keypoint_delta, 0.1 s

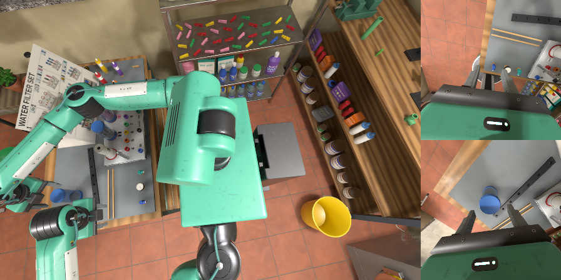R -646 767 26, 0 100 0, 38 0 93, 75. L -389 706 -46, 0 100 0, -21 0 98, 50. Base. Camera 1836, -1 95 31, 100 1 0

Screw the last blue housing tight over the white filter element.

R499510498503499497497501500 L500500500 B500500500
